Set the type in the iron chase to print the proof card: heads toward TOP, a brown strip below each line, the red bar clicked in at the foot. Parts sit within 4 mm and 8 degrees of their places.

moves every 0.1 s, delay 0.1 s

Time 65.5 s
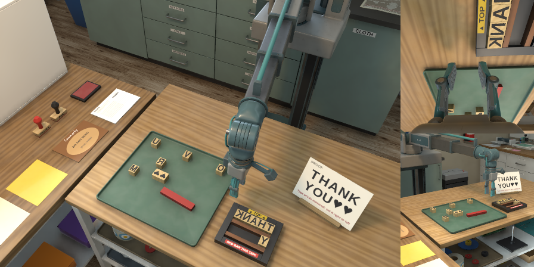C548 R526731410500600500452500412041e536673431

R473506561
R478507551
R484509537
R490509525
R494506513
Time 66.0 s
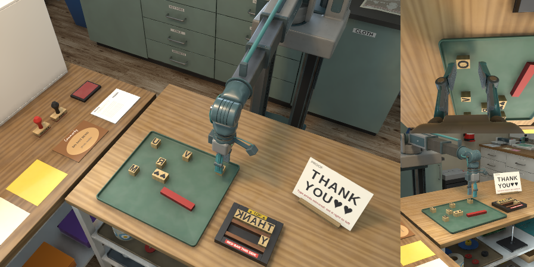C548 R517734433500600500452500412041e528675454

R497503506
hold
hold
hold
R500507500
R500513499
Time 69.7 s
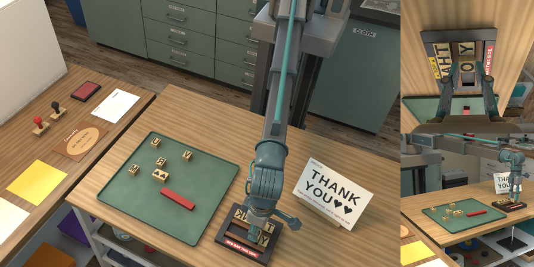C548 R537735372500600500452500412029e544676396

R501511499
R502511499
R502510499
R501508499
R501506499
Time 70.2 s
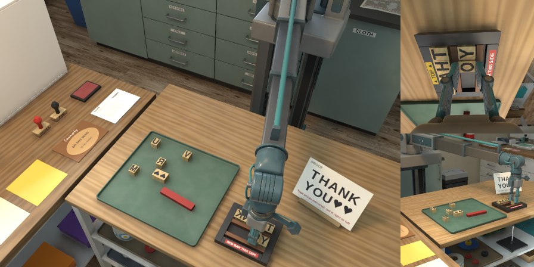C548 R538739372499600500452500412029e544680396

R501504499
hold
hold
R501501500500500499500
hold
hold
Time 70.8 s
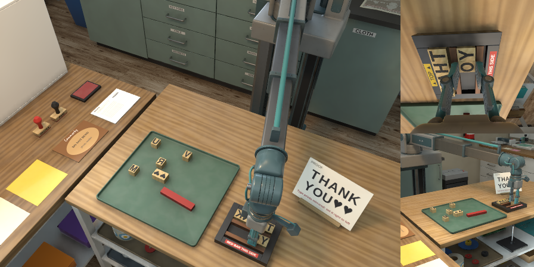C548 R537740372499600500452500412029e544682396

hold
R501501500500500500510
R501501500500500500505
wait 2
R500500500
hold
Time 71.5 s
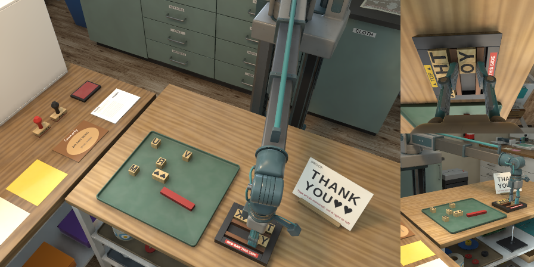C548 R538741372500600500452500412034e544682396

R499495501
R497488503
R489482513
R476480528
R462482543
R452485555
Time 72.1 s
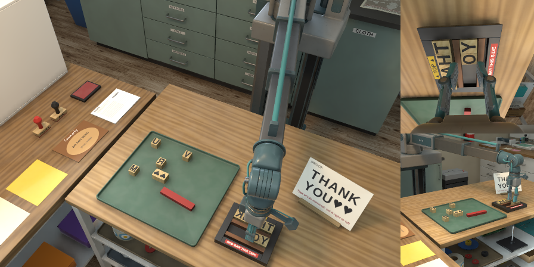C548 R535736375500600500452500412034e542678399

R448490560500500500503
R446493563
R446496563
R446497563
R446498563
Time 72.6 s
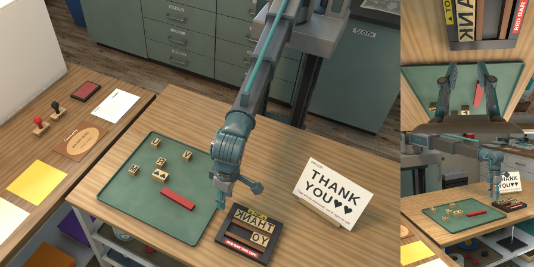C548 R514732400500600500452500412037e524674423

R445498563
R445499563
R445500563501500500503
R446501563
R446502563
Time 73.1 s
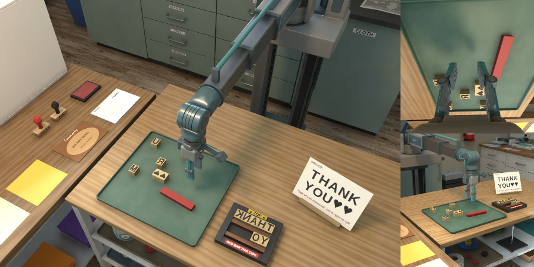C548 R492731426500600500452500412037e505673448

R446503563500500500503
R446504563
R449505559
R454506553
R463507543
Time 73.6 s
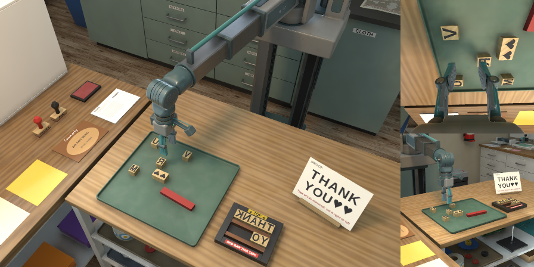C548 R471732452500600500452500412042e486674472

R473508531
R484507519
R492504509
hold
hold
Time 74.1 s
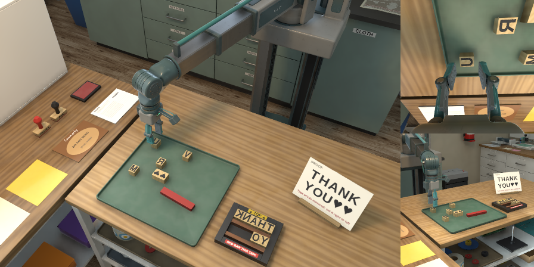C548 R460735465500600500452500412042e477677483

hold
R500507500
R500513500
R500517500
R500516499500500500480
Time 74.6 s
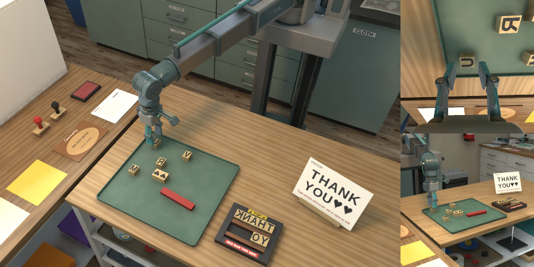C548 R460737466500600500452500412042e477678483

R500511500
hold
hold
R500501500
hold
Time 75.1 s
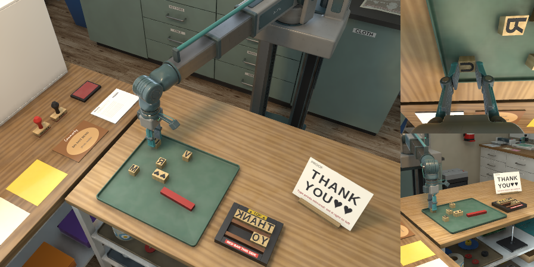C548 R460741465500600500452500412029e477682483

R500499500500500500492
R500492499
R503484497
R513477484
R526476469
R538479453
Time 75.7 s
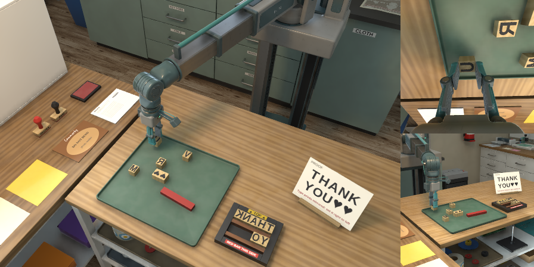C548 R462736463500600500452500412029e478678482

R546484445
R550488440
R551492439
R552494438
R552496438
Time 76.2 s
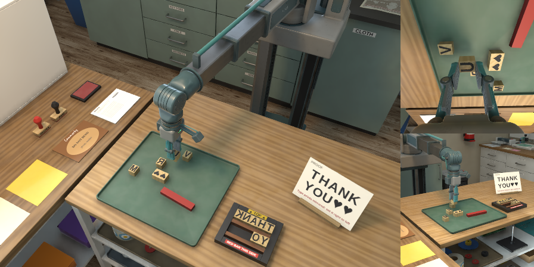C548 R480730440500600500452500412029e493672462

R552497437
R552498437
R552499437
R552499438
R552500438
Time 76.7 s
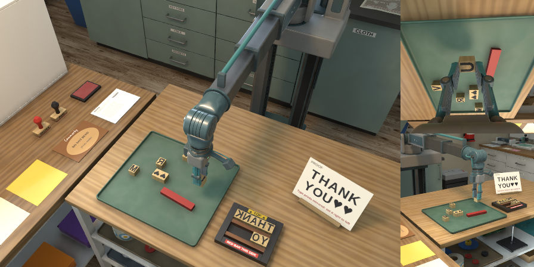C548 R501729413500600500452500412029e511671438

R551502438
R551504438
R550505440
R546506445
R539507453
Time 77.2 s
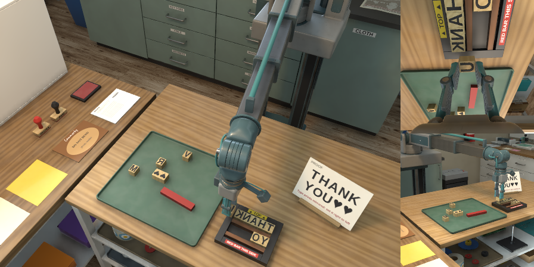C548 R522730387500600500452500412029e528672413

R529508465
R520509477
R510507488
R505504495
hold
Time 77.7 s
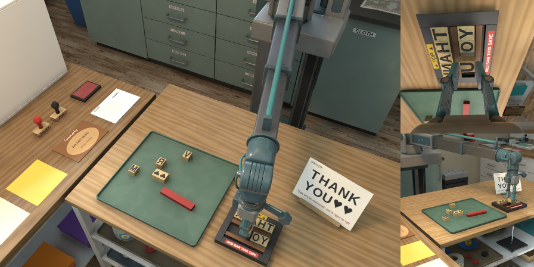C548 R532733375500600500452500412029e538675399

hold
hold
R499502500
R499505501
R499508500
R500510500
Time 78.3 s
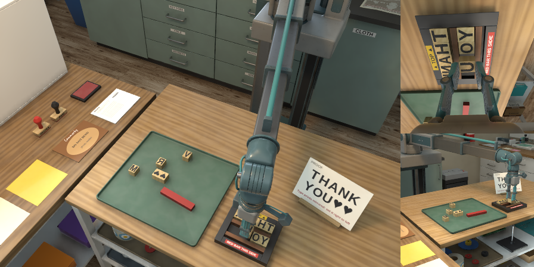C548 R532734375500600500452500412029e539676399

R501511500
R502511500
R502511499
R502510499
R501508499
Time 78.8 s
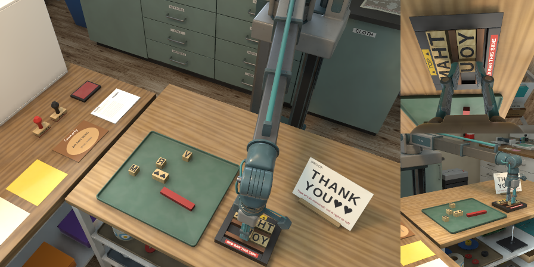C548 R532738375500600500452500412029e539680399

R501506499
R500504500
hold
hold
R500501500500500500510
R500501500500500500505
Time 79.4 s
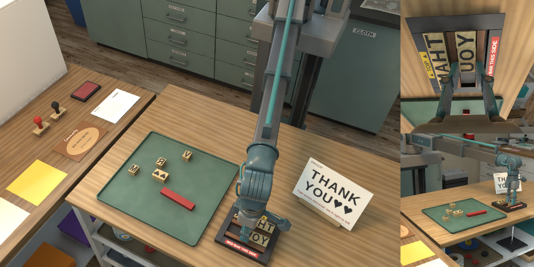C548 R532740375500600500452500412029e539682399

hold
hold
R500499500
R499493501
R496485504
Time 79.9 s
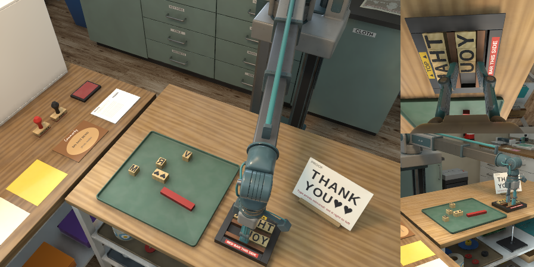C548 R532740375500600500452500412034e539682399

R483480513
R469479525500500500503
R454482536
R446486543
R441491547
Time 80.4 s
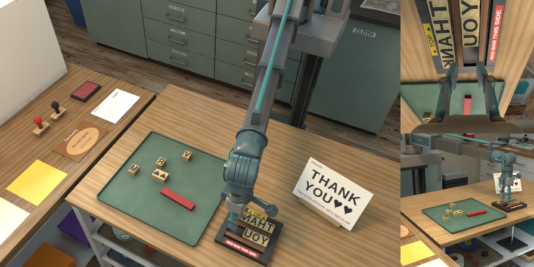C548 R522733383500600500452500412036e532676405

R439495548
R439497548
R439498548500501500503
R439500548
R439501548
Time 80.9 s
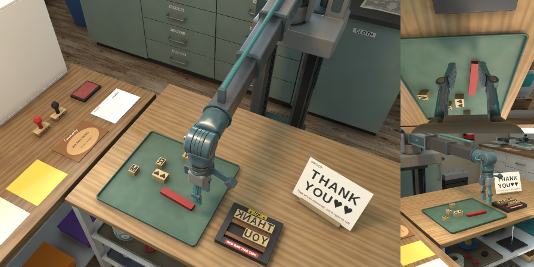C548 R497731403500600500452500412040e511673424

R440503548
R442505546
R448506542501501501500
R455507536
R467508526
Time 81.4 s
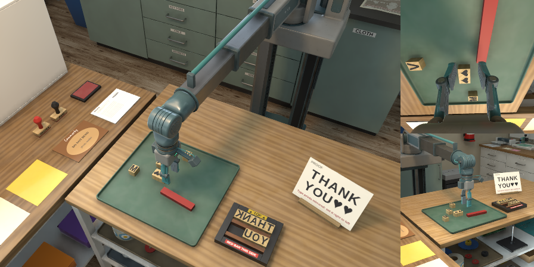C548 R474732423500600500451500413040e490674442

R478508518
R488506509500500500500
R495503504
hold
hold
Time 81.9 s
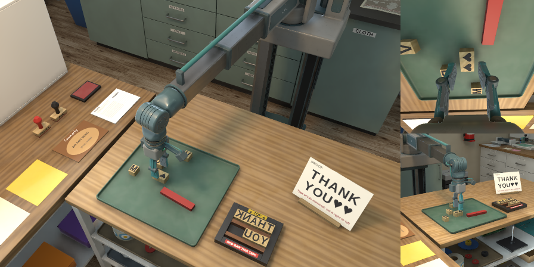C548 R467735429500600500451500413040e482677449

hold
R500507500
R500513500
R500518500
R500516500500500500482
R500511500
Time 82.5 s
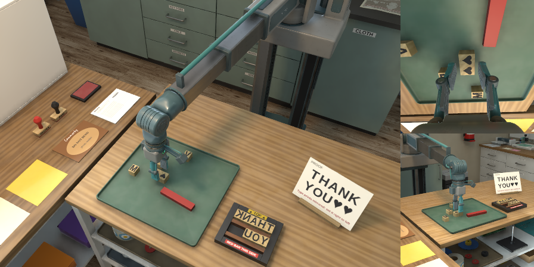C548 R467739429500600500451500413040e481680449

hold
hold
hold
hold
R500499500
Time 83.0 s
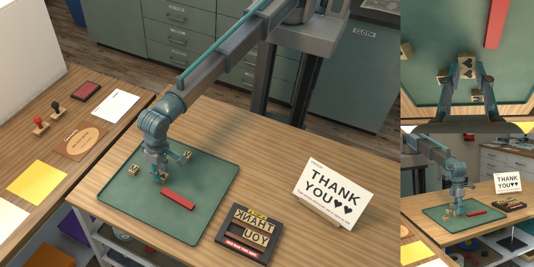C548 R467741429500600500451500413029e481682449

R500492500500500500492
R503483498500501500500
R514475489500508500500
R526473478500518500500
R536477470500532500500
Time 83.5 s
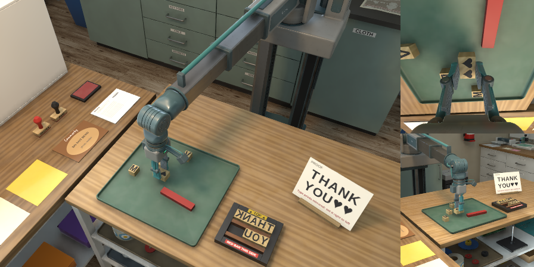C548 R469736427500600500447500415029e482678448

R540484467500544500500
R540490467500553500500
R539493468500557500500
R537495469500559500500
R535496470500559500500
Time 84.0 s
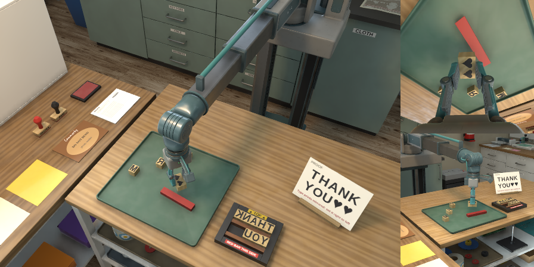C548 R484730414500600500406500465029e496672436

R535497471499559500500
R534498472499559500500
R534499472499560500500
R533499472500560500500
R533500472500560499500
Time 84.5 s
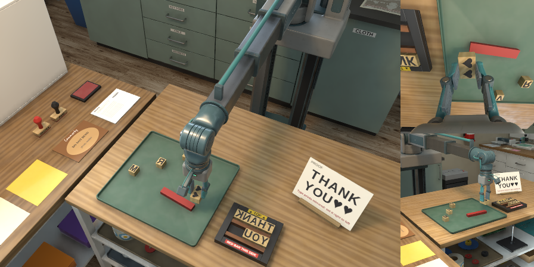C548 R498729402500600500412500547029e508671425

R533501473500560499500
R534501473500560500500
R533502473500559500500
R533503473500559500500
R532504473499558500500
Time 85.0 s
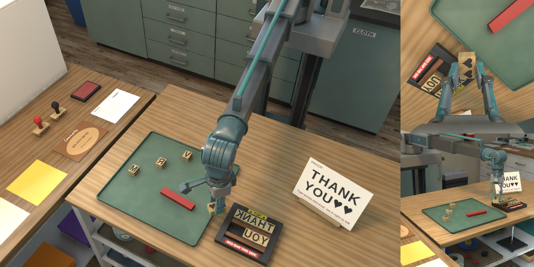C548 R512729390500600500477499597029e520672414

R530506475499553500500
R527507478499545500500
R521508483500533500500
R515508488500521500500
R508507493500511500500
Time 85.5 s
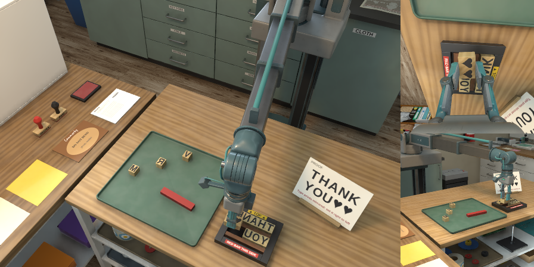C548 R523732380500600500541500591029e530674405

hold
hold
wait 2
R501502500
R501505500
R501507500
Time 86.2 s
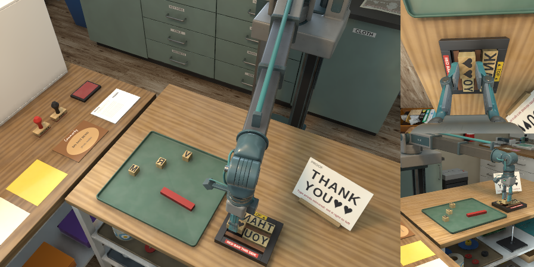C548 R524733379500600500547500588029e532675403

R500507500
R501505499
R502504499
hold
R502502499
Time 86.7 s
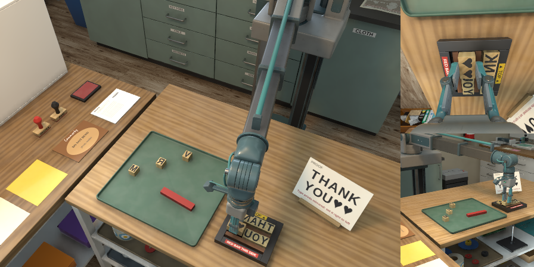C548 R525736379500600500547500588029e533678403

R501503499
R501504499
R501505500
R501506500
R500507500
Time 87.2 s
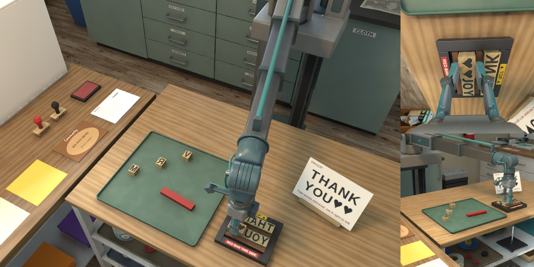C548 R525737379500600500547500588029e533679402

R500508500
R500508500
R500507500
hold
hold
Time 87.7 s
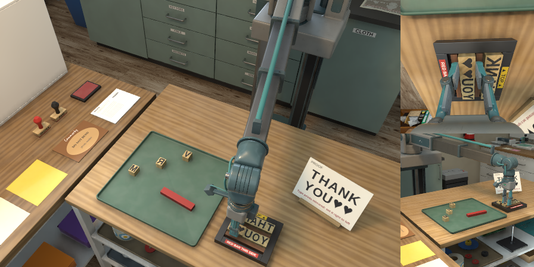C548 R525740379500600500547500588029e533681403

hold
hold
R500500500500501500510
R500500500500501500505
hold
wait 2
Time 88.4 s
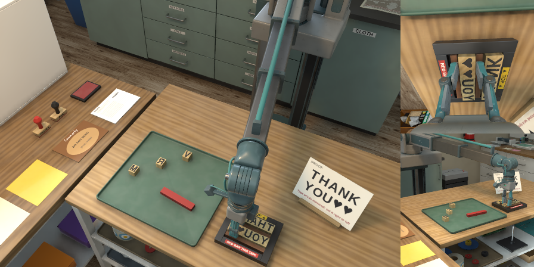C548 R525740379500600500548500588035e533682403

hold
R500496500
R499489501
R491481505499500497500
R478476513496501493500
R463477523491502486500
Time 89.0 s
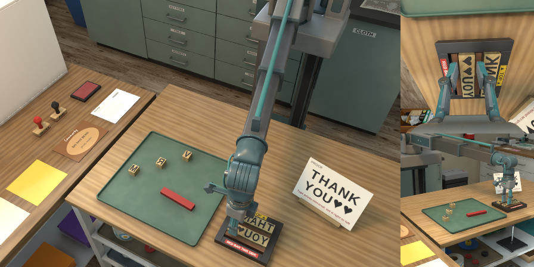C548 R524737380501600499548500588034e532679403

R451481531487503480500
R444487535485503476500
R441492537484503473500
R441496537484504472500
R441499537484504472500
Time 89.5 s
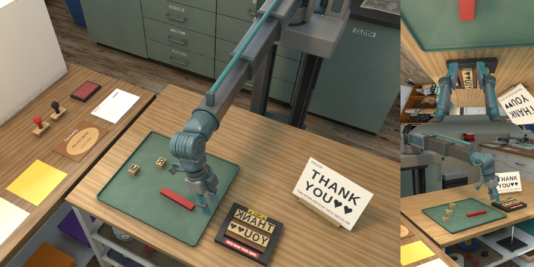C548 R504730393530593480552502586034e503675423

R445501534485503474503
R451504530487503478500
R462507524490502483500
R473508517494501489500
R484507510497500494500
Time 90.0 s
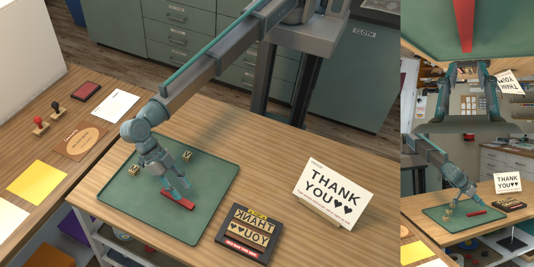C548 R483731406556574462556501583037e469686446

R493505504499500497500
R497503502
hold
hold
hold
R500507499
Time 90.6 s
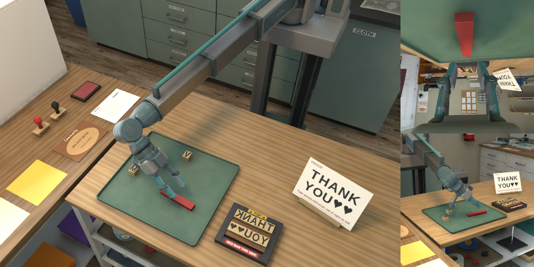C548 R481733408559571460556500583037e463690449

R500515499
R499522500
R499524500
R500522500
R500518500500500500476
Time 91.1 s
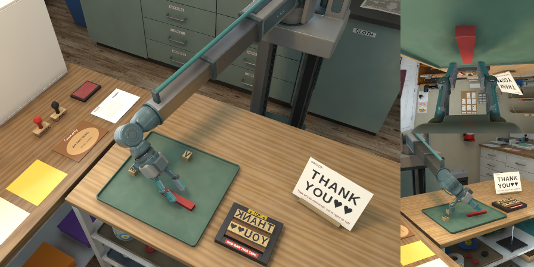C548 R480739408559571460556500583037e463695449

R500511500
hold
hold
hold
hold
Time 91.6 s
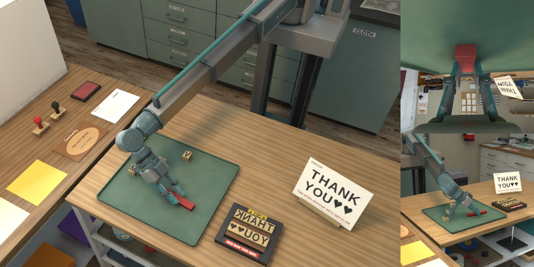C548 R480743408559571460556500583022e463699449

R500499500
R501493500502500504500
R501484499506500509500
R503475498512496519500
R504469498517491529500
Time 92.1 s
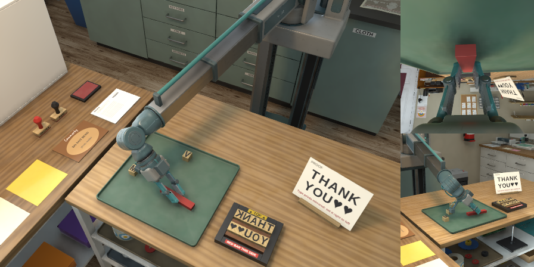C548 R481741408555575463556500583021e465696448

R505469498518481537500
R505472499517472540500
R505477500514464541500
R505482501510460540500
R504487502505457539500
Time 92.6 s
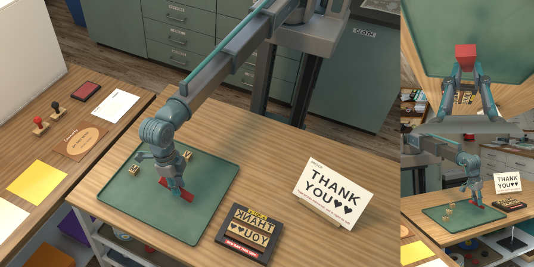C548 R482730407515599495525501597021e485674433

R503490503500456537500
R502493504495455535500
R502497505491454533500
R501500506488454530500
R500503506485455527500
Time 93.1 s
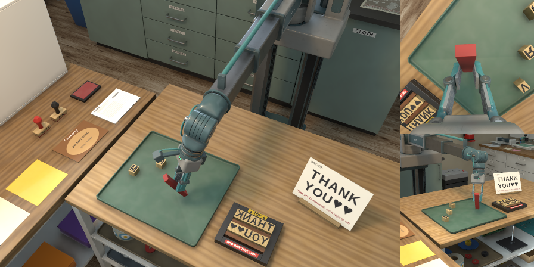C548 R483727408468594486462501592021e511672437

R499506505482456523500
R498508504481457519500
R497509504483462514500
R496511503487469509500
R497513502492479505500
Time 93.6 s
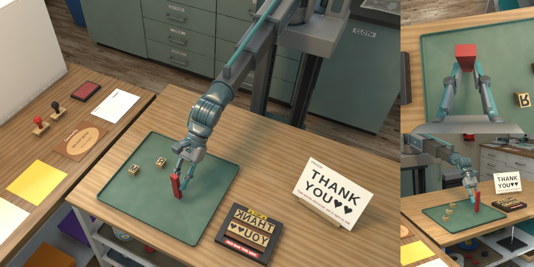C548 R483729410464575444416500554021e517683462

R498514501496488502500
R499510501
hold
hold
hold
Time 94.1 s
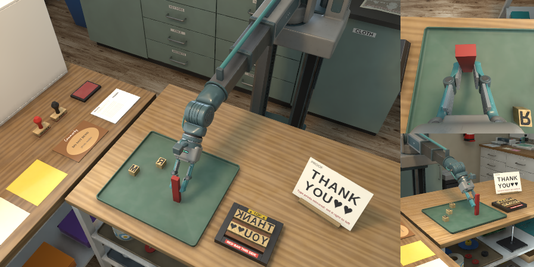C548 R482733411471571436409500541021e512690468

R500501500500500500531
hold
hold
hold
hold
hold
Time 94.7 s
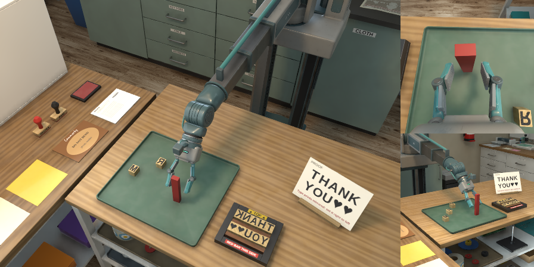C548 R482733411471571436409500541053e512690468

R500500500500501500500
R501500500499505500500
R502500499499512500500
R503501499498522501500
R505501499498530502500
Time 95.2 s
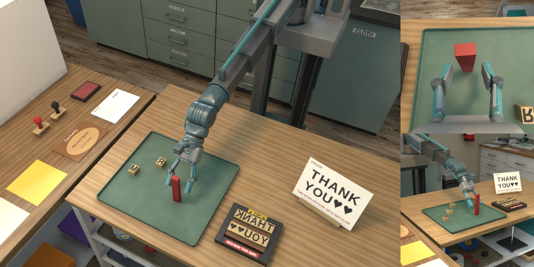C548 R483734411466570438412500548053e514690468

R506500498497536503500
R506499497497539504500
R505499496496542504500
R505500495497546505500
R505500494497551506493
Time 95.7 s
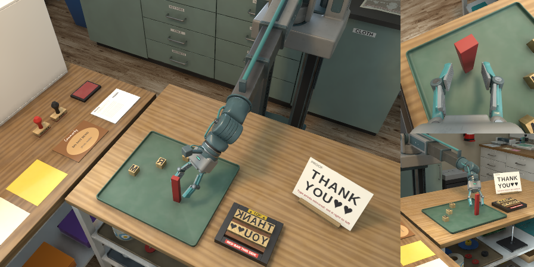C548 R485734410436567461447500585053e530692456

R505499492498554507500
R504499491499554507485
R503499491500549506500
R502500492500542505500
R501500493501531504500
